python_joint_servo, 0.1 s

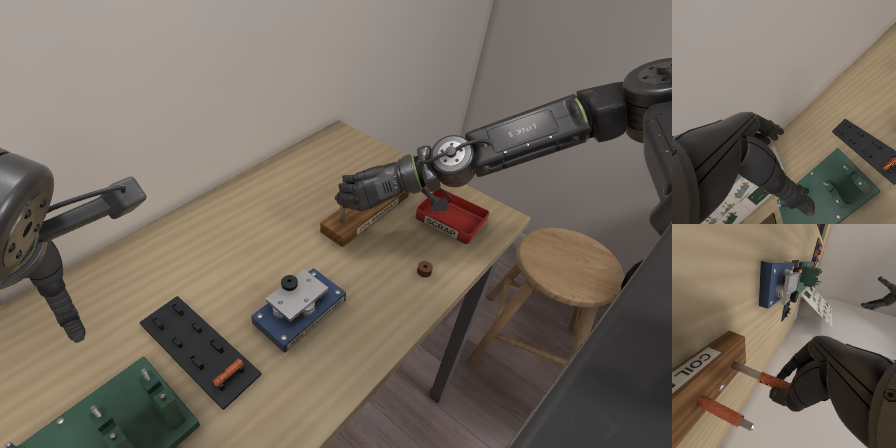R joints 100 66 -124 113 -34 -3 48, 562 -201 98, 87 5 -49, -6 100 0, 4, tips 12 26 104, 13 49 105, 6 37 58, -9 34 51, -18 34 46. L joints -15 127 31 120 98 -57 53, 474 255 298, 0 0 -100, -100 0 0, 81, tips 13 10 103, 18 -89 104, 3 -90 105, -11 -90 102, -24 -88 86. Torso joints 652. Camera 132 250 620, 51 -51 -69, -69 -72 2
right.servo_j([1.739, 1.145, -2.162, 1.968, -0.598, -0.059, 0.833])
right.gripper.move(0.004)
right.move_thumb(0.012, 0.026, 0.104)
right.move_index(0.013, 0.049, 0.105)
right.move_middle(0.006, 0.037, 0.058)
right.move_ring(-0.009, 0.034, 0.051)
right.move_little(-0.018, 0.034, 0.046)
left.servo_j([-0.254, 2.217, 0.542, 2.091, 1.713, -0.993, 0.920])
left.gripper.move(0.081)
left.move_thumb(0.013, 0.010, 0.103)
left.move_index(0.018, -0.089, 0.104)
left.move_middle(0.003, -0.090, 0.105)
left.move_ring(-0.011, -0.090, 0.102)
left.move_little(-0.024, -0.088, 0.086)
torso.move(0.652)

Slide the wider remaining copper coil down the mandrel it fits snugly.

right.servo_j([1.591, 1.150, -2.047, 1.940, -0.644, -0.058, 0.821])
right.gripper.move(0.000)
right.move_thumb(0.013, 0.031, 0.103)
right.move_index(0.014, 0.044, 0.104)
right.move_ring(-0.009, 0.035, 0.051)
